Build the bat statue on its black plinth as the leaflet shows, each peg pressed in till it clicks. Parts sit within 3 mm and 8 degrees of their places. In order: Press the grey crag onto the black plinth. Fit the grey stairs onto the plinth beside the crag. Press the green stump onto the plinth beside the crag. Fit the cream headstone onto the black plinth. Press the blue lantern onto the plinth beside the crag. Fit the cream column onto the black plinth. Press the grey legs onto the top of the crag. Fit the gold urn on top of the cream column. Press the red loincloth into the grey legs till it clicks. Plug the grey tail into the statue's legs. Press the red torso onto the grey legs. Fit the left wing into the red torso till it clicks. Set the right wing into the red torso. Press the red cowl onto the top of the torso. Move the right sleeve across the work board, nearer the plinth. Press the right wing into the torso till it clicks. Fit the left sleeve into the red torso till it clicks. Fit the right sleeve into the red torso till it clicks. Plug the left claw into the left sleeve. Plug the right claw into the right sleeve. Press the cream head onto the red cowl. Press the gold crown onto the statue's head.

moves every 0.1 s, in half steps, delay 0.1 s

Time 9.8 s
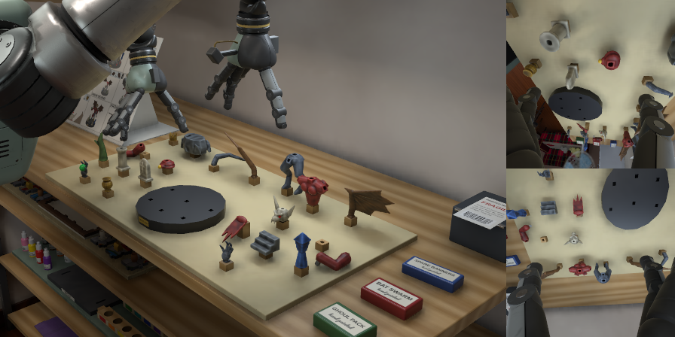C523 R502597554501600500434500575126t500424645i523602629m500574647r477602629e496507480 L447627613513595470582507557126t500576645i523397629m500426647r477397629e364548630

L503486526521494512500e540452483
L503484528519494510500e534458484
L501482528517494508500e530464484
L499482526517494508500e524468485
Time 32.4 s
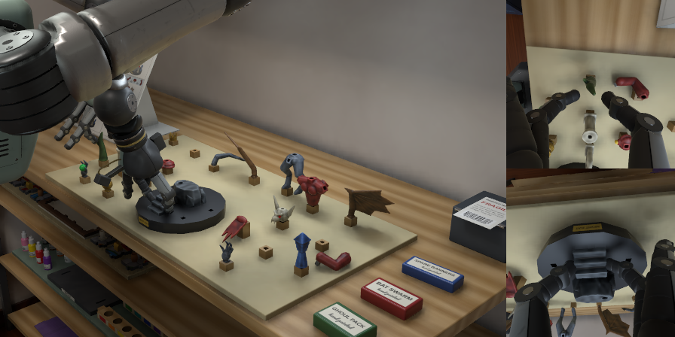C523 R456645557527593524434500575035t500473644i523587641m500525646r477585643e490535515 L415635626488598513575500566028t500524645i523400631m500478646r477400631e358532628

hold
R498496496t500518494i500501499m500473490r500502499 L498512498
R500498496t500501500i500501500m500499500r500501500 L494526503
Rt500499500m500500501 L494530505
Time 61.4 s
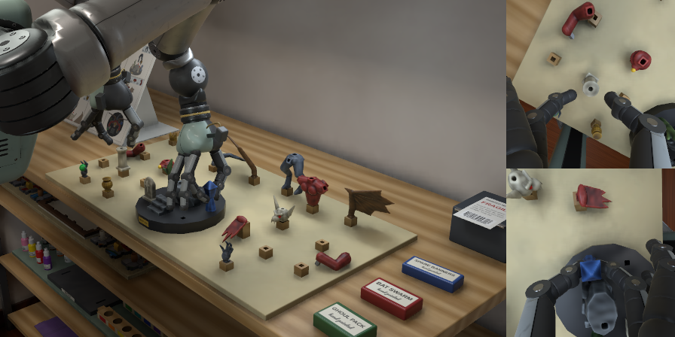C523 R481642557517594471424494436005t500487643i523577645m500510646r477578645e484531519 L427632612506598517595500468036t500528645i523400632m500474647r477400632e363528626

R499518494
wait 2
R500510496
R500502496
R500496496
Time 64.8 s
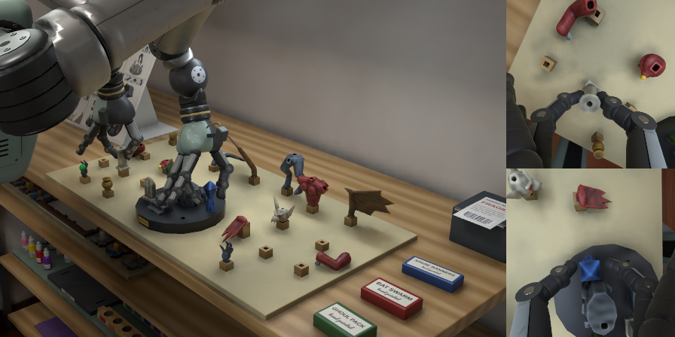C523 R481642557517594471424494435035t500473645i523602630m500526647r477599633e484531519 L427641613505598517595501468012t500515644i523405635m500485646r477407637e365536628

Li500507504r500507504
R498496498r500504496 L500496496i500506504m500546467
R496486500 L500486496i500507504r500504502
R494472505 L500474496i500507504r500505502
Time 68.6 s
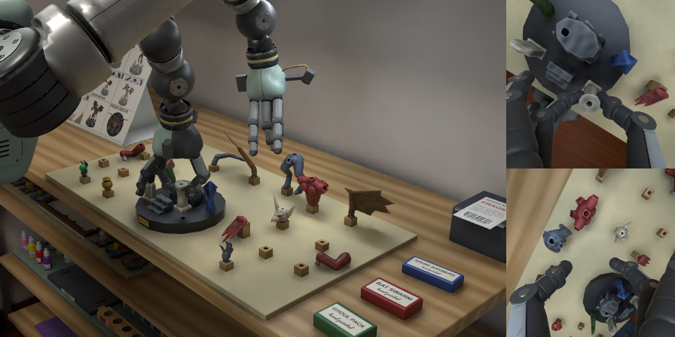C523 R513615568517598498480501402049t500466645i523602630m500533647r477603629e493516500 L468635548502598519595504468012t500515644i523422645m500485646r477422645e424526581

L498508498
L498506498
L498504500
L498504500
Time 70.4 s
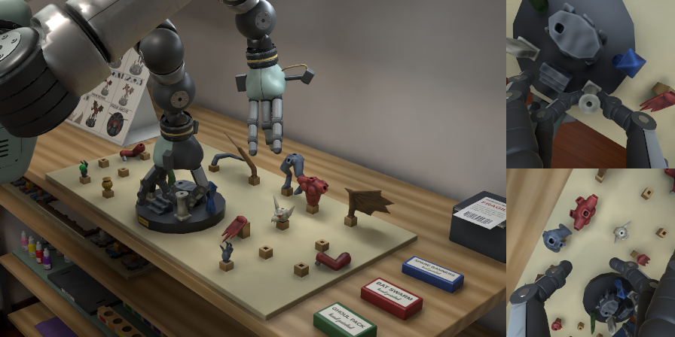C523 R513615567517598498480501402049t500466645i523602630m500533647r477603629e493516500 L468640548502598519594505468011t500515644i523422645m500486646r477422645e426529581

Lt500470482m500545468
L492518501500500502500
hold
L492516501
L494510501
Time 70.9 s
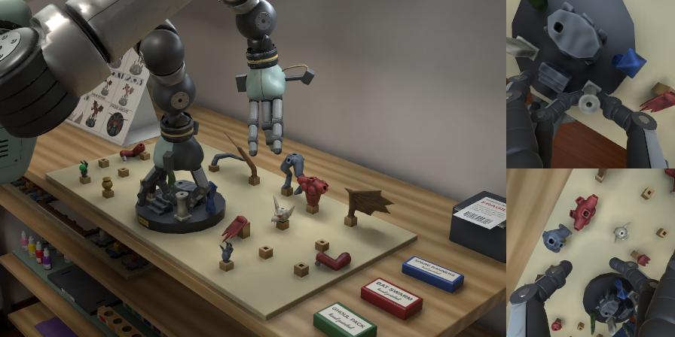C523 R513615567517598498480501402049t500466645i523602630m500533647r477603629e493516500 L468641548501598519595505468011t500514643i523422645m500485646r477422645e426530580

L496502500
L498496500
L498492498
L498492498
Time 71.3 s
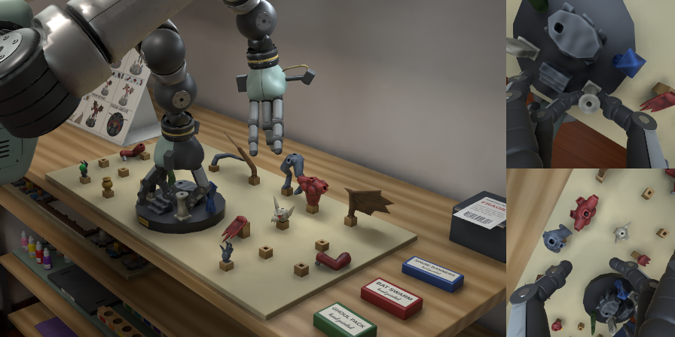C523 R514615568517598498480501402049t500466645i523602630m500533647r477603629e493516500 L468640548500598519594506468011t500515643i523422645m500485646r477422645e426529580

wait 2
L498496500t500484493m500526487
L498498500t500499500m500501500
Lt500501500m500500501
Lm500500499
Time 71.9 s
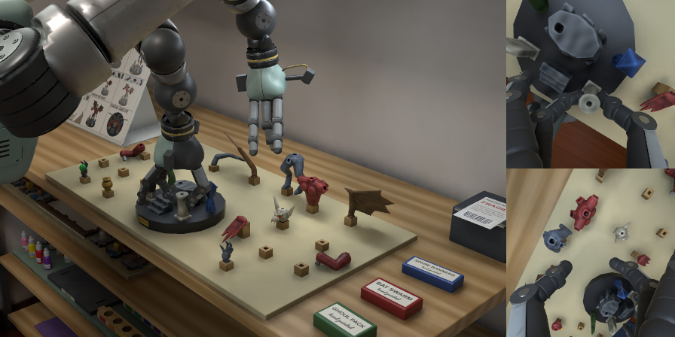C523 R513615568517598498480501402049t500466645i523602630m500533647r477603629e493516500 L468640548501598519594506468013t500515644i523422645m500484646r477422645e426529580

Lt500500499m500501499
R498498502 L496498498t500501499m500500499
R496492515500500496500 L496484496t500505500i500498499m500496500r500498499
R493488529497500492500 L496468496t500511501i500488494m500491500r500487493
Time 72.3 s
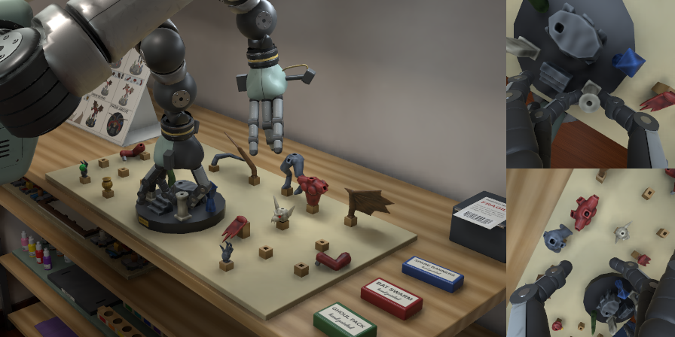C523 R514615568518598498480501402049t500466645i523602630m500533647r477603629e493516500 L468640548501598519594506468018t500518644i523422645m500483646r477422645e426529580

R496504551497500488500 L490452499500498498500i500483491m500491500r500483491
R500526566496500484500 L479442508498494498500t500507501i500486492r500484490
R502544566498498484500e463562579 L456450533496488498500i500488491m500498500r500488491
R505550558498498484500e469570566 L436464556494484499500i500491493r500492493
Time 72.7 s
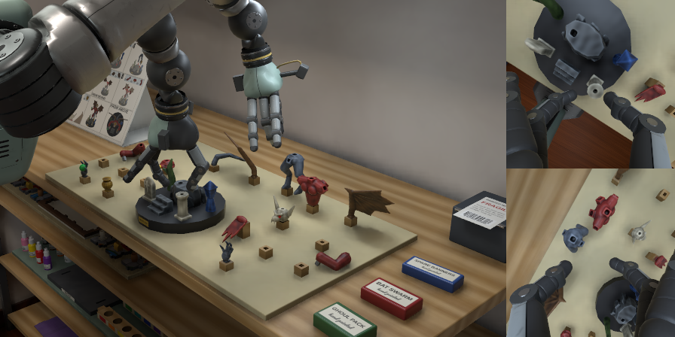C523 R514618580526596495480500402049t500466645i523602630m500533647r477603629e485520512 L465629549501598518595504471036t500527645i523406637m500474647r477405636e422523582

R508548537499500488500 L427474565494482499500i500493494r500491492
R506538519499500492500 L423478567494482499500i500496496r500492493e421482580
R503520506 L421482565494482499500e414486574
R500504498502500498500 L423484565494482499500
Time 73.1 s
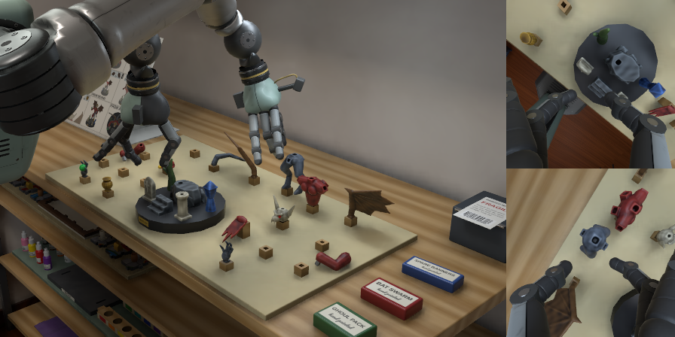C523 R516627587533594493480500402049t500466645i523602630m500533647r477603629e480532523 L449624564501599514599501483036t500528645i523401632m500474647r477400632e407518599

L425486565494482499500i500498498
L425488567494482501500t500498500i500495496m500502500r500498498
L425492567494482501500t500497499i500496496m500504499r500499499
L425494567494482501500t500492498i500498498m500513497r500501501e392510545
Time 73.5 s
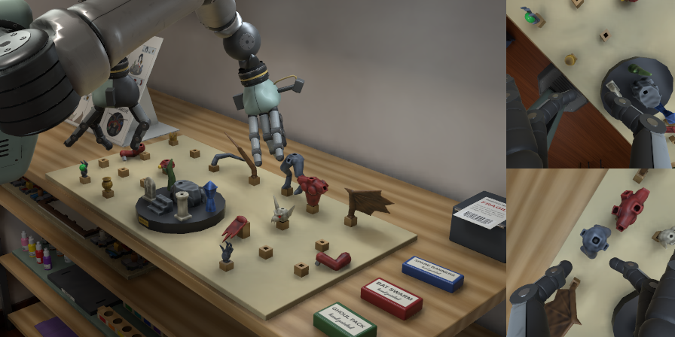C523 R516627587533594494480501402049t500466645i523602630m500533647r477603629e480532523 L433621579501600509600499497035t500527645i523401633m500475647r477399631e385518615

L427494567496482500500t500499500i500497497m500502500r500498498e389512537
L427496565496482500500i500497498m500498501r500497497e387520531
L432500560496484500500i500497498r500497497e396526522
L438504555496486500500i500496496r500497497e407530515
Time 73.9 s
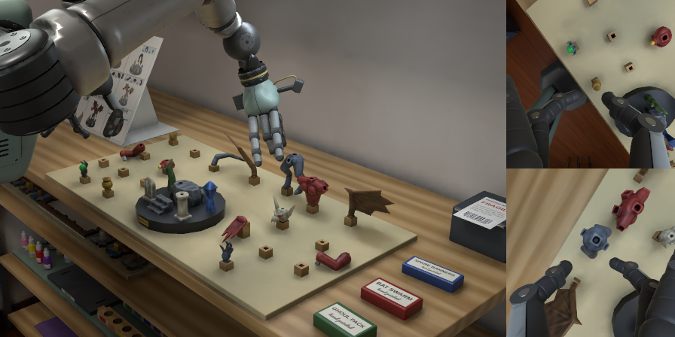C523 R516627587534594494480501402049t500466645i523602630m500533647r477603629e480532523 L417621594501600504599499511028t500524644i523401632m500478646r477400631e360521623

L453510544496488500500i500497497r500496497e433530510
L469516526498490502500i500496497m500499500
L485510512500494502500r500498498
Li500497497
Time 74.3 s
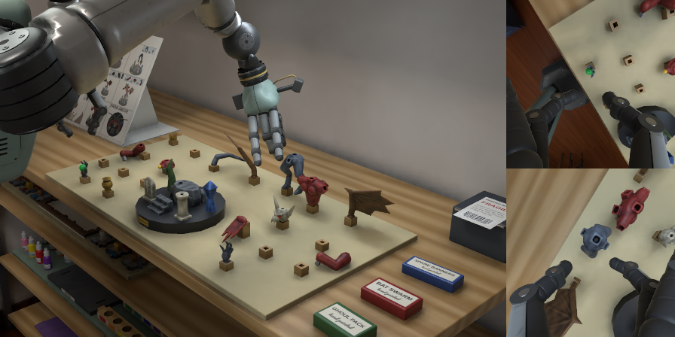C523 R516627587534594494480501402049t500466645i523602630m500533647r477603629e480532523 L407624602500600501598500519031t500525645i523399631m500476647r477398629e343527626

Li500499499
L500498496
hold
hold
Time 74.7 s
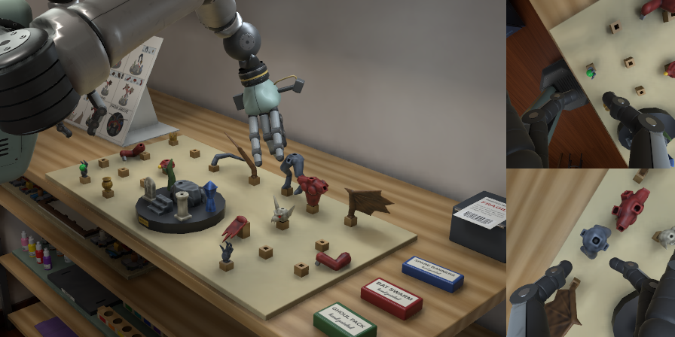C523 R516627587534594494480501402049t500466645i523602630m500533647r477603629e480532523 L407624603500600501598500519031t500525645i523397629m500476647r477397629e343528626

R502498496
R501498494 L502498496
hold
hold
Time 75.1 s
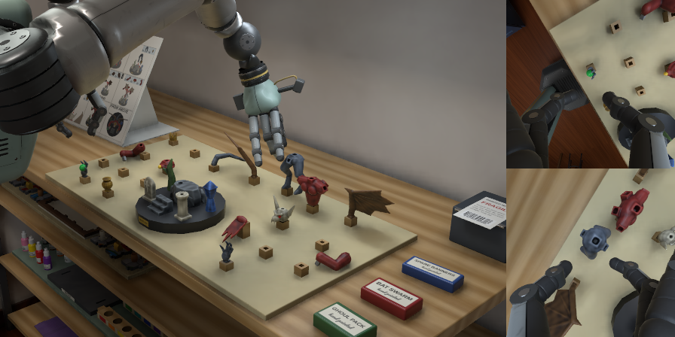C523 R516627587534594494480501402049t500466645i523602630m500533647r477603629e480532523 L407624603500600501598500519031t500525645i523397629m500476647r477397629e343528626

L500498496
hold
R504508496
R507520493e510528501
R511528491502500502500e518534498
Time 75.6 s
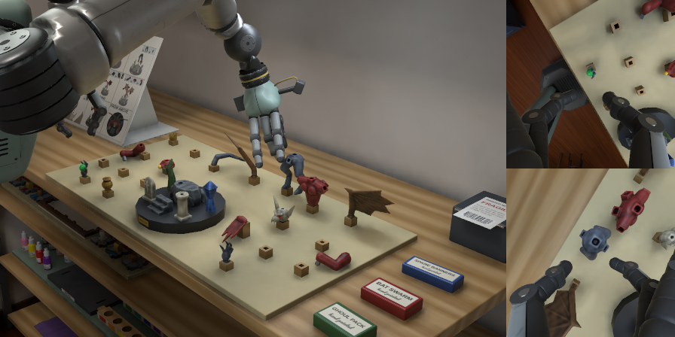C523 R517629587534594494480501402049t500466645i523602630m500533647r477603629e481532523 L407624602500600501598500519031t500525645i523397629m500476647r477397629e343528626

R511528491e514530500
R509524493e508524501
R506518495e502516502
R504510496
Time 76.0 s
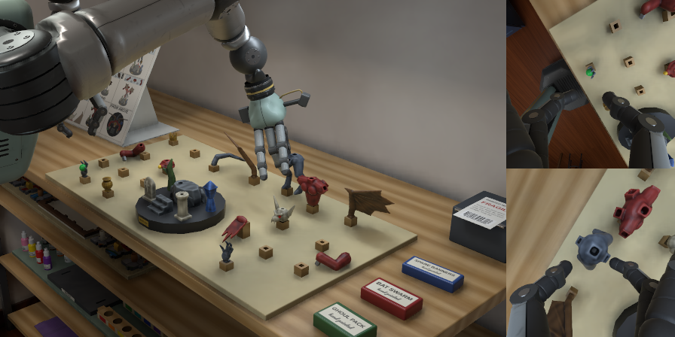C523 R519635586533594495480501402049t500466645i523602630m500533647r477603629e484538522 L408624602500600502598500519031t500525645i523397629m500476647r477397629e343528626

hold
R500500496
Rt500502500m500498500
Rt500505500m500495500
hold
Rt500505500m500495500
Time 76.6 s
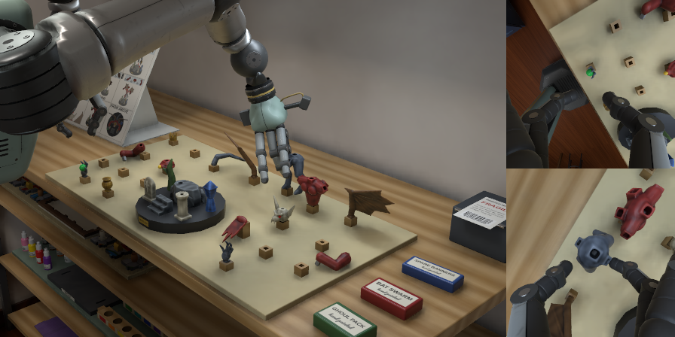C523 R519636586533594495480502402046t500467645i523602630m500531647r477603629e484539522 L408624602500600501598500519031t500525645i523397629m500476647r477397629e343528626

Rt500505500m500495500
Rt500505500m500495500
Rt500505500m500495500
Rt500505500m500495500
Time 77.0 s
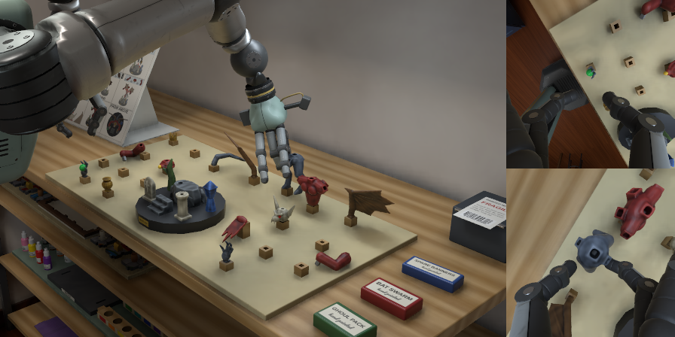C523 R519636586533594495480502402035t500473645i523602630m500525647r477603629e484539522 L408624602500600501598500519031t500525645i523397629m500476647r477397629e343528626

Rt500505500m500495500
Rt500505500m500495500
Rt500505500m500495500
Rt500505500m500495500
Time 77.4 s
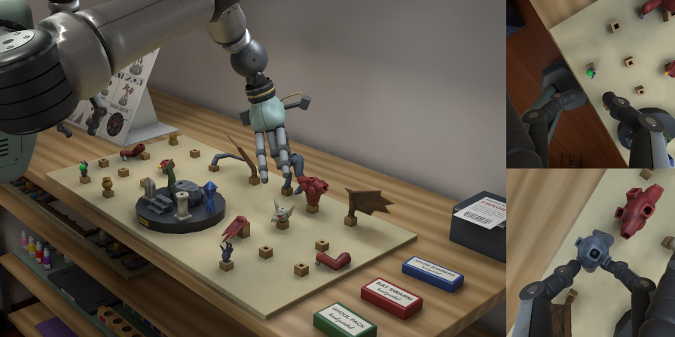C523 R519636586533594495480502402024t500478645i523602630m500520647r477603629e484539522 L408624602500600501598500519031t500525645i523397629m500476647r477397629e343528626

Rt500505500m500495500
Rt500505500m500495500
Rt500505498m500491497r500499501
Rt500517492i500498502m500473486r500496503
Rt500528484i500495505m500459472r500494505
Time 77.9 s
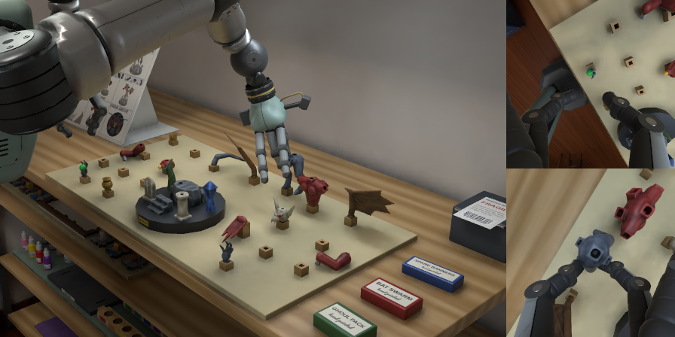C523 R519636586533594495480502402015t500483645i523602630m500515647r477602629e484538522 L407624602500600501598500519031t500525645i523397629m500476647r477397629e343528626

Rt500531481i500492507m500456467r500494505
Rt500531482i500493506m500455468r500494505
Ri500494505r500494505
Rt500530483i500494504r500493505
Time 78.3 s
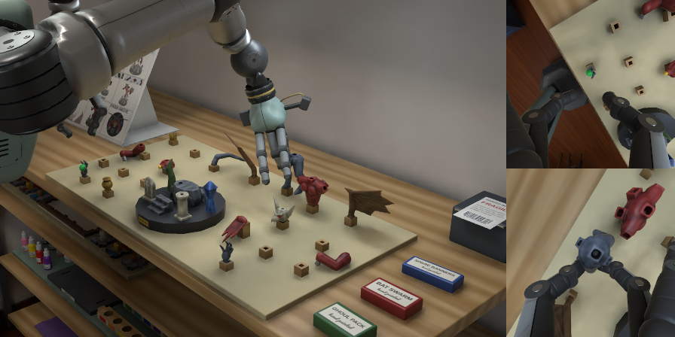C523 R519636586533594495480501402011t500485644i523595635m500514646r477596634e484539522 L408624602500600501598500519031t500525645i523397629m500476647r477397629e343528626

Rr500493504
Ri500497502r500493504
Ri500495503r500493504
Rr500493504
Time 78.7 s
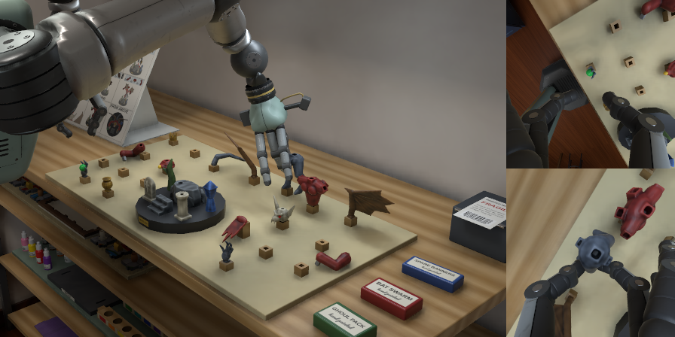C523 R519636586533594495480501402011t500485644i523589639m500514646r477588640e484539522 L408624602500600501598500519031t500525645i523397629m500476647r477397629e343528626

Rr500493504
Ri500497501r500494503
hold
R500496496i500497501
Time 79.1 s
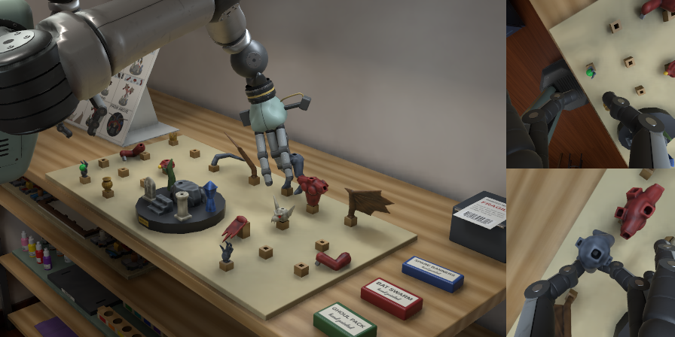C523 R519636586533594495480501402011t500485644i523585642m500514646r477580644e484539522 L408624602500600501598500519031t500525645i523397629m500476647r477397629e343528626

Ri500496502
Ri500495502
R500490496
R500480496
R498468496
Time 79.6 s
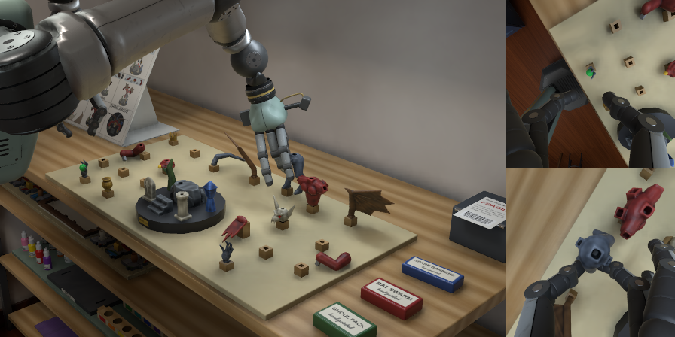C523 R519636586533594495480501402011t500485644i523578645m500514646r477578645e484538522 L408624602500600501598500519031t500525645i523397629m500476647r477397629e343528626

R493458495
R477456491
R452460483
R431466476
